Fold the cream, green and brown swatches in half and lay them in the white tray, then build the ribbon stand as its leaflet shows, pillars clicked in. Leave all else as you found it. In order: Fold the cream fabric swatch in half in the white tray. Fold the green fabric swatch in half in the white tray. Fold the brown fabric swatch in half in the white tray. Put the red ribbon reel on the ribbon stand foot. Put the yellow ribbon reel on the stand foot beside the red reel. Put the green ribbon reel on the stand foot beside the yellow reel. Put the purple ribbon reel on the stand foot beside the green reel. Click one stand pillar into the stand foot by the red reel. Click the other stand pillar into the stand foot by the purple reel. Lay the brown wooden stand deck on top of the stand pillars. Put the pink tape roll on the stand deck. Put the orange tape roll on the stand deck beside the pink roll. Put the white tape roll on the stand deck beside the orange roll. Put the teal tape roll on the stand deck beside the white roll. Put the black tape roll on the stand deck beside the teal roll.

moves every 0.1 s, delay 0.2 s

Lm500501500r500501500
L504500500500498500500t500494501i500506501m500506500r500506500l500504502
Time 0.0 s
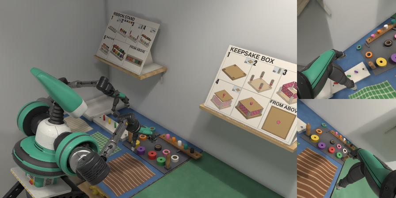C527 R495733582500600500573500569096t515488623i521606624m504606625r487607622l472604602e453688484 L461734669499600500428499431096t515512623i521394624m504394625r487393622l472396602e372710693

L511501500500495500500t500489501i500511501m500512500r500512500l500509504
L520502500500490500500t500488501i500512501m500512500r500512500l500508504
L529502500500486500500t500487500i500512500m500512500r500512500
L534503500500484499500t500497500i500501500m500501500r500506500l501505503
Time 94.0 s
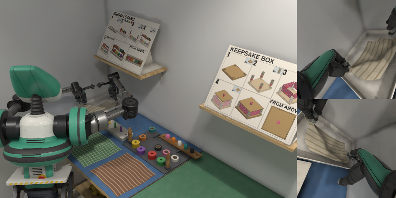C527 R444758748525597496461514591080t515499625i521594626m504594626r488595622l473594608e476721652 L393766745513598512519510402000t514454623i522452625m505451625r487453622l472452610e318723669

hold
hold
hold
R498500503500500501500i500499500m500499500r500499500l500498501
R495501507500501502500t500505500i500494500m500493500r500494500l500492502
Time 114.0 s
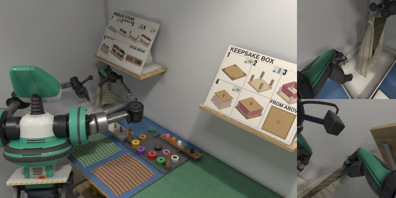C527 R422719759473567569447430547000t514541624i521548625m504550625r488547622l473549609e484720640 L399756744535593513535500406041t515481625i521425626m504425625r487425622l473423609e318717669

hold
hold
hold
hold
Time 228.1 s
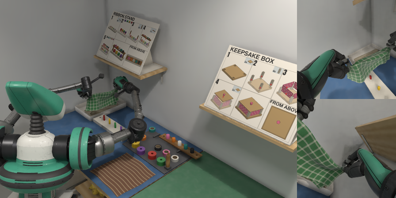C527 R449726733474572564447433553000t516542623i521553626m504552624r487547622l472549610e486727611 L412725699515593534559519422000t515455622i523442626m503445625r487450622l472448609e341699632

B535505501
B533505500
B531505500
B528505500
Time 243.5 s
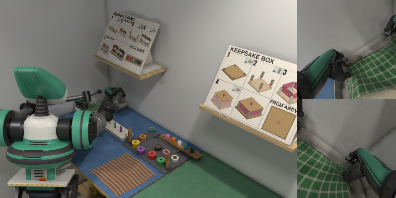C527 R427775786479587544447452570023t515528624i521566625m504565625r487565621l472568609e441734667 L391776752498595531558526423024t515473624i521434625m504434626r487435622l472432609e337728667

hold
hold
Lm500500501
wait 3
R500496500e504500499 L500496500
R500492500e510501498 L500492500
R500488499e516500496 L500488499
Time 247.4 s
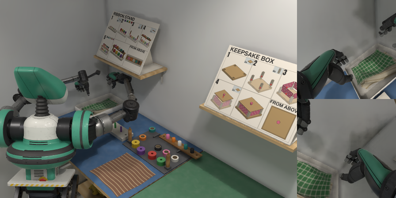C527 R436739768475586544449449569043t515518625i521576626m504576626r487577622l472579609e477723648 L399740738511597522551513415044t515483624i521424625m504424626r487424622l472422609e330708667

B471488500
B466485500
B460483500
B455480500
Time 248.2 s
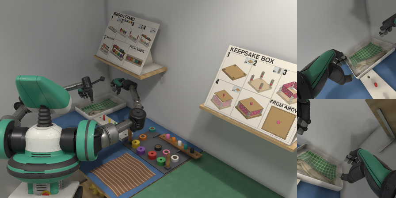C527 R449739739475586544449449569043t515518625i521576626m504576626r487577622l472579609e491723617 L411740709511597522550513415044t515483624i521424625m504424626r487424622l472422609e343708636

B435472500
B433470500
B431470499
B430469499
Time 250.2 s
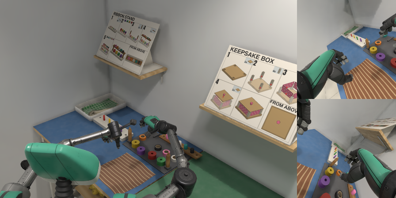C527 R499738621475586545449449569043t515518625i521576626m504576626r487577622l472579609e539723501 L461740591511597522550514414044t515483624i521424625m504424626r487424622l472422609e392708522

hold
hold
hold
hold
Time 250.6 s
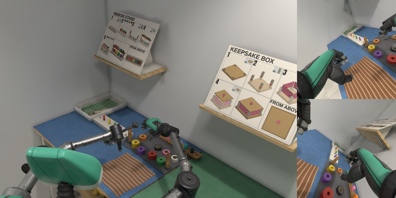C527 R500739618475586545449449569043t515518625i521576626m504576626r487577622l472579609e540723499 L463740588511597522550513414044t515483624i521424625m504424626r487424622l472422609e393708520

hold
R497503497497499499500t500497500i500502500m500502500r500502500l500502500 L497504497499499500500t500502500i500498500m500498500r500498500l500498500
R494509496494498497500 L494509494497499501500
R490515493491496495500 L491515489496498501500r500498500e491501502
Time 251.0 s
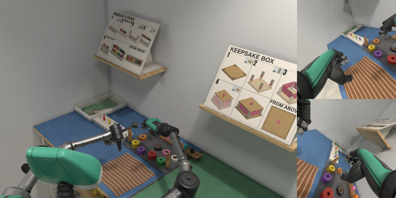C527 R500739618475586545449449569043t515518625i521576626m504576626r487577622l472579609e540723499 L463740588511597522550513414044t515483624i521424625m504424626r487423622l472422609e393709520

R488518491489494494500 L488518486494497501500e489498502
R487519490487494494500 L487520485494496501500e489500502
R487520490487494494500 L487521485493497502500e490505502
R488522491488495494500 L489523486494497502500e492508502
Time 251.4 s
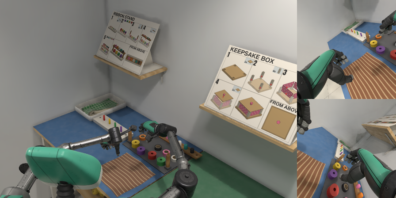C527 R496745615479593531442462572048t515515625i521578626m504578626r487578621l472580609e537722503 L458747584509598516553509416048t515484624i521422625m504422626r487421622l472420609e388709521

R490525493489495493500 L489525488495497502500
R492527495490496493500 L491527490496497502500
R492528496490496492500 L491528491496497503500
R493529496491497492500 L492528491496496503500
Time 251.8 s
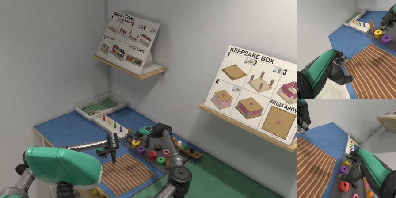C527 R492755611486598514434480572048t515515625i521578626m504578626r487578621l472580609e531722507 L454756578506599509556504417048t515484624i521422625m504422626r487421622l472420609e385713521

R494528496492497493500 L493527491497497503500
R495523496493497494500 L494522492498498502500
R496517497494498495500 L495516494498498502500
R498508498 L497508497
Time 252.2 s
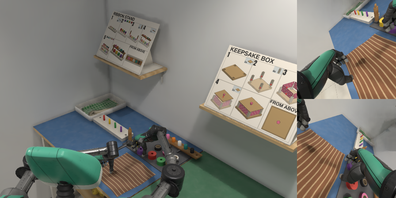C527 R490767609495600501430496571048t515515625i521578626m504578626r487578621l472580609e525723511 L450768575502600505560503420048t515484624i521422625m504422626r487421622l472420609e384718522

L500503498
hold
hold
hold
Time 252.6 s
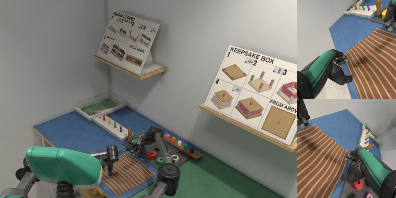C527 R490770608499600497429501570048t515515625i521578626m504578626r487578621l472580609e523724512 L450771573501600503561502421048t515484624i521422625m504422626r487421622l472420609e384719522

R499503501 L500503500e500498500
R500507501 L500508500
R500513500 L500513500
R501516500 L500516500
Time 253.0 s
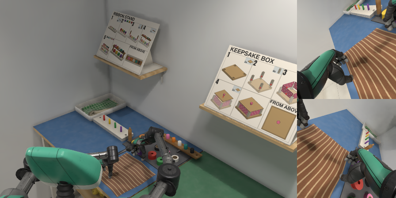C527 R489771608499600497429501570048t515515625i521578626m504578626r487578621l472580609e523724512 L450772573501600503561502421048t515484624i521422625m504422626r487421622l472420609e385719522

R501515500 L500514500
R500510501 L500511500499500499500
R500505500
hold
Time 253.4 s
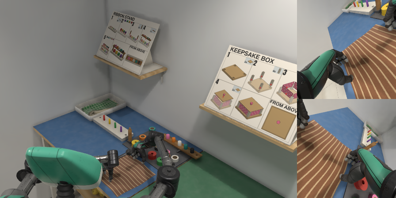C527 R490777609499600497429501570048t515515625i521578626m504578626r487578621l472580609e522727512 L450778573501600503561502421048t515484624i521422625m504422626r487421622l472420609e385722522

hold
hold
hold
R500501500 L500502500
R500503500 L500503500
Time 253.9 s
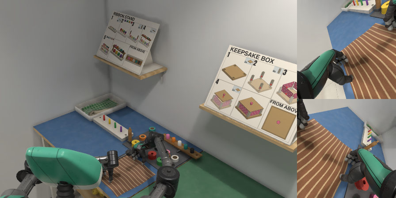C527 R490777609499600497429501570048t515515625i521578626m504578626r487578621l472580609e522727512 L450779573501600502561501421048t515484624i521422625m504422626r487421622l472420609e385723522

R499506500e499499501 L500506500
R500507500 L500507500
R500506500 L500507499
R500505499 L500505499
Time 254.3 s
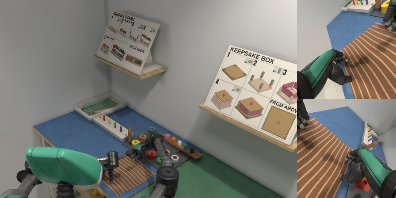C527 R490779609499600497429501570048t515515625i521578626m504578626r487578621l472580609e522727512 L450781574501600502561501421048t515484624i521422625m504422626r487421622l472420609e385724522

Rt500500499
Rm500501500
hold
hold
Rt501503500i500497500m500498500r500497500l500496500 L500503500500500501500t500497500i500503500m500503500r500503500l500503500
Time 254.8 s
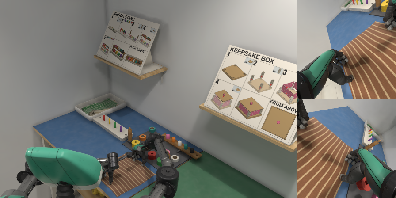C527 R490780609499600498429500570048t514515624i521578626m504578625r487578621l472580609e522728512 L450781573501600503561501421048t515484624i521422625m504422625r487421622l472420609e385724522

Rt501509501i500491500m500492501r500492500l500494500 Lt500491500i500508500m500509500r500508500l500505500
R501504500500500500500t501503500i500498499m500500501r500495500l500495500 L500503500501500501500t500497500i500501500m500501500r500506500
Rt501512499i500496499m500497500r500496500l500497500 L499503500t501488498i499504499m500502499r500505500l500505500
R501505499500500501500t501519496i500492498m500493498r500497500l500496500 Lt501479496i499508499m500504499r500503500l500505500
Rt501522495i500490498m500491498 L499503501501500501500t501477495i500510498
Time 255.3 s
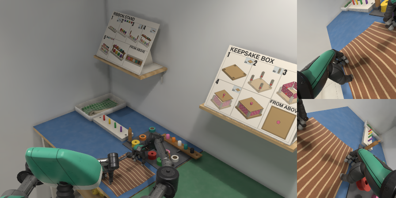C527 R490780609498600499429500570042t515518624i521573625m504578626r487572622l472575609e522728512 L450781573501600504561502421042t515483625i521426625m504426625r487428622l472424609e385724522

Li500508499m500505499r500502500
Rt501513497i500495500m500494500r500496500l500496500 L499502501501500501500t501489497i500506499m500506499r500504500l501504500
R500502500500500500500t501506499i500496500m500495500r500496500l500496500 Lt500494499i500505499m500506499r500505500l501505500
R501502499i500495500m500495500r500495500l500496500 Lm500505500
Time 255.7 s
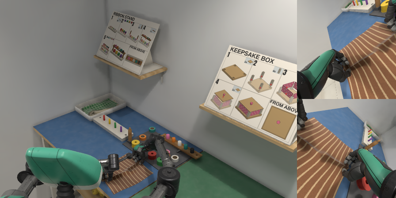C527 R490780609497600499429499570013t516538620i521564623m504570623r487570621l472571609e523728512 L450782573500600505561504421013t516461620i521436624m504430624r487431622l472429609e385724522

Rm500495500r500495500l500496500 Lt500499501i500502500m500505500r500504500l500504500
Rt500498501i500499500l500496500 Lt499504502i500500501m500503500r500503500
Rt499495503i500501501r500497500l500496500 Lt499506502i500499501m500503500r500503500l500503500
Rr500498500 Lt499506502i500498501r500502500l500502500
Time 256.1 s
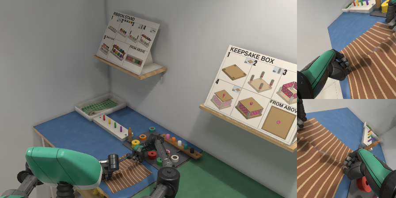C527 R489780609497600500429498570006t517542620i521559623m504567624r487563622l472566609e523728512 L449782574499600505561505421006t517457620i521440623m504433624r487436622l473435609e385724522

Rt500504499i500497499m501495499r500498500l500498500 L501501499t499509502i500495501m500499500r500497500l500497501
Rt501510496i499494498m501493499r500498500l500498500 Lt499516503i500488502m500493501r500490500l499489501
R501502499t501510496i499494498r500498500 Lt500521502i500485501m500489501r500488500l500487500
Rm500494499l501498500 L501501499499500499500t500521502i500488500m500488501r500489500l501489499
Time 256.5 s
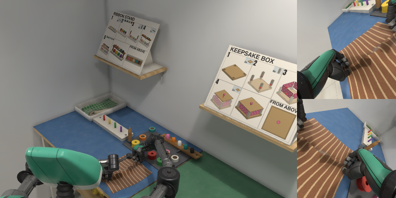C527 R489780609497600500429498570006t516541621i521558623m504565624r487561622l472562609e523728512 L449782574499600505561505421014t515464622i521436625m504433624r487437622l473435610e385724522

Ri500495499r500498500 Lt500521502m500491501r500491500l500492499
Lt500518501m500496500
Rt501507498l500499500 Lt500517501
Ri500495499m500496500r500499500l500499500 Lt500516500l500499500
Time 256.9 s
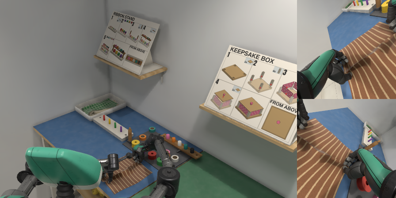C527 R489780609497600499429498570001t516543621i520557623m504561624r487558622l473560609e523728512 L449781574500600505561504421042t515478624i521422625m504421626r487423622l473421609e385724522

Rt501508497i500494498r500499500 Lt500514500m500501500
Rt501508497r500498500l500498500
Rt501509497i500493498m500495499
Lt499509500
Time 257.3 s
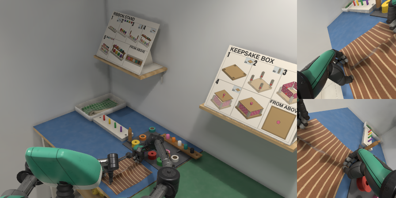C527 R489780609497600499429498570001t516543621i521557624m504561625r487557622l473559609e523728512 L449781574501600505561503421051t515487624i521422625m504421625r487421622l472419609e385724522

Rl500499500 Lt499508501
Rt500510496i499492498m500495499r500499500l500499500 Lt500499501i500501500m500501500r500505500l500505500
Lt500492500i500504500m500502500r500506500l500506500
Ri499491497m500495498r500498500l500499500 Lt501487499i500506500m500503500
Rt501511496m500494498l500498500 Lt500499500i500498500m500499500r500496500l500496500
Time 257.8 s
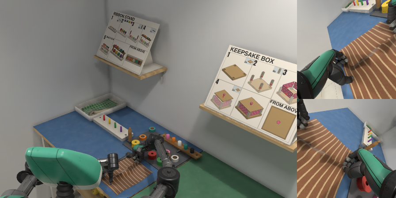C527 R489780609497600500429498570000t516543622i521557625m504560625r487555622l473557609e523728512 L450781573501600504561503421048t515485624i521423625m504422625r487425622l472423609e385724522

hold
R501502500 Lt500502500m500498500
Rr500499500 Lt500502500
Ri500490497
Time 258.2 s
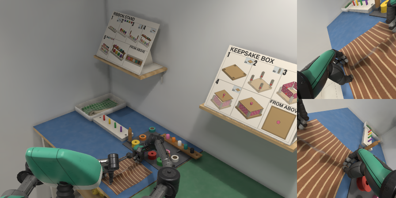C527 R489780609497600499429498570000t516543622i521557625m504558624r487554622l472555609e523728512 L450781573501600504561503421048t515484624i521422625m504421625r487421622l472419609e385724522

L500502500
Rt501512495 L499500500
Rl500499500 L499497501
Rm501495499r500499500 L499494501499500500500
L499492501
L499493501
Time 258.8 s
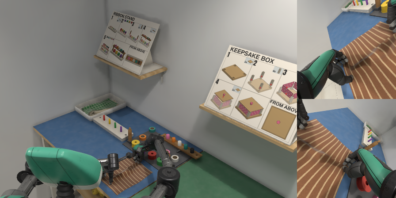C527 R489780609497600499429498570000t517543622i522556625m504557624r487553622l472555609e523728512 L450781573500600504561503421049t515485624i521421625m504421625r487421622l472419609e385724522

Rt501513495i499490496 L500495500t500499500
hold
hold
Ri498489496m500495498l500499500
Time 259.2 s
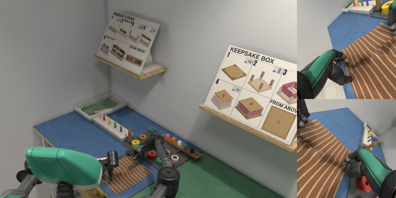C527 R489780609497600500429498570000t517543622i522556625m504557625r487552622l472554609e523728512 L449778573501600503561502421049t515485624i521421625m504421625r487421622l472419609e385723522

hold
L500500501t500497500i500502500m500503500r500503500l500503500
Rr500499500 L499500502t500495500i500505500m500505500r500505500l500505500
L498501504e499497500
L497501504t500498500i500501500m500501500
L497500504t500492499i500503500m500502500
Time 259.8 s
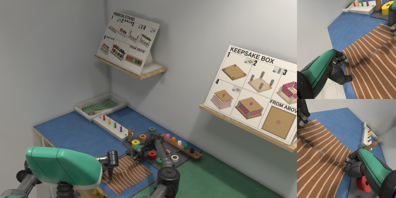C527 R489780609497600500429498570000t516543622i521557625m504557625r487551622l472553609e523728512 L449778574501600503561502421040t515481624i521425625m504426625r487425622l472423609e385723522

L498500502t500499500i500501500m500501500
Lt500493499i500504500m500503500
Lt500503500i500500501m499500500
L500500500i500499500m500499500
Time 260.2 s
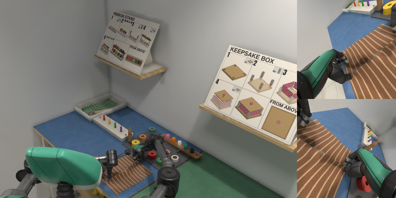C527 R489780609497600500429498570000t516543622i521557625m504557625r487551622l472553609e523728512 L448778575501600503561502421033t515475624i521428625m504428625r487426622l472424609e384722522

hold
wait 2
L500501500
L500503501
L499504501
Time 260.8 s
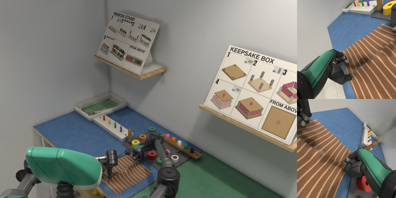C527 R489780609497600500429498570000t516543622i521557625m504557625r487551622l472553609e523728512 L448778575501600503561502421038t515479624i521427625m504426625r487426622l472424609e384722522

L499505501
L499505502
L499505502
L499504501
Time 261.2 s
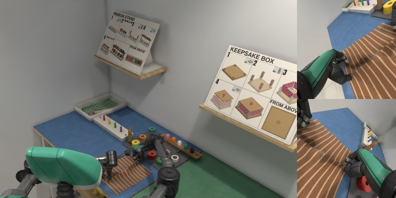C527 R489780609497600500429498570000t516543622i521557625m504557625r487551622l472553609e523728512 L448780576501600503561502421038t515479624i521426625m504426625r487426622l472424609e384723522

L499503501
L499502500
Lt500500501
hold
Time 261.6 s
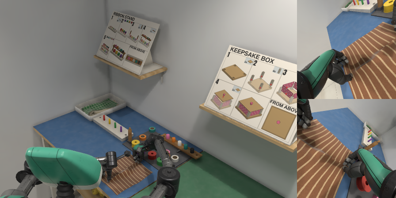C527 R489780609497600500429498570000t516543622i521557625m504557625r487551622l472553609e523728512 L447781576501600503561502421038t515480624i521426625m504426625r487426622l472424609e384724522

hold
L500503500t500496500i500504500m500505500r500505500l500505500
L500503500501500501500t500495500
Li500504500m500505500r500505500l500505500
Lt500494500i500504500m500504500r500504500l500503500
Lt500495499i500501500m500501500r500505500l500505500
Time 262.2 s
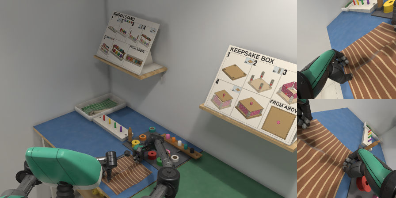C527 R489780609497600500429498570000t516543622i521557625m504557625r487551622l472553609e523728512 L448781576501600504561503421033t515478625i521430625m504431625r487430622l472428609e384724522

L499504501501500501500t501486497i500505499m500503499r500505500l501505500
Lt500496499i500499500m499500500r500501500l501501500
Lt501489498i500503500m500502500r500502500l500503500
Lt500501500i500500501m500500501r500497500l500497500
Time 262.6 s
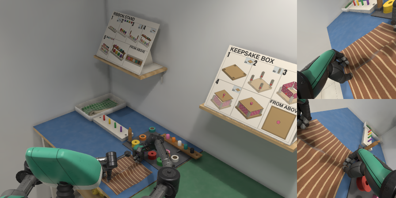C527 R489780609497600500429498570000t516543622i521557625m504557625r487551622l472553609e523728512 L448781576501600504560503420027t515476624i521434625m504434625r487436622l472434609e384724522

Lt501493499i500502500m500501500r500502500l500502500
Lt501486497i500505499m500503499r500503500l500502500
Lt501483496i500506498l500504500
Lt501486497i500504499m500503499
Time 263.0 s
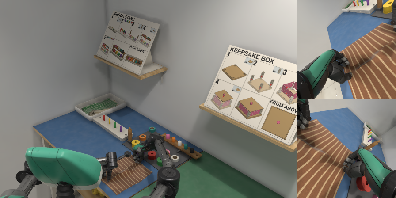C527 R489780609497600500429498570000t516543622i521557625m504557625r487551622l472553609e523728512 L448781576500600505561503420024t515474624i521436625m504435625r487436622l472435609e384724522

Lt500495499i500501500r500502500l500502500
Lt500502501i500498501
Lm500500501r500502500l500502500
Lt500500501i500501500m500501500r500502500
L500501500t501492498i500505499m500503500l500502500
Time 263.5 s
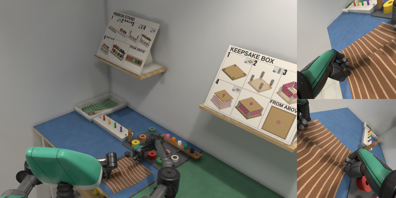C527 R489780609497600499429498570000t516543622i521557625m504557625r487551622l472553609e523728512 L447782576500600505561504421011t516464622i521438624m504438624r487440622l472438609e384724522

L500501499t501487496i500508498m500504499
Lt501487496i500507498m500505499r500501500l500502500
Lt500491497m500504499r500502500l500502500
Li500505498m500504499
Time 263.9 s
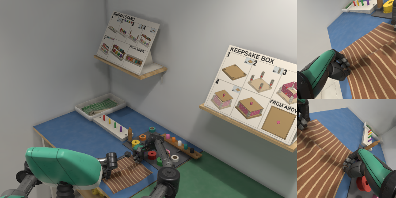C527 R489780609497600499429498570000t516543622i521557625m504557625r487551622l472553609e523728512 L447782576500600505561504421001t517458621i521443624m504440624r487441622l472440609e384724522

Lt500492497i499506498m500504499r500502500l500502500
Lr500502500
Lt500491497m500504499
Li500507498
Lm501505499r500501500l500501500
Li500508498
Lt501491496r500501500
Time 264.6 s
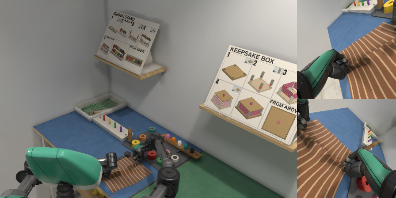C527 R489780609497600499429499570000t516543622i521557625m504557625r487551622l472553609e523728512 L447781576500600505561504421000t517457621i521443624m504442625r487445622l472443609e384724522

Lt501490496m500505498r500501500l500501500
Li500508497r500501500
Lm500505498
Lr500501500
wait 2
R501501500 L501501500
R501500500 L501499500
R500497499 L501497499
R500495499 L501494499t500489496m500505498l500501500
R500493499 L501492500i499509497
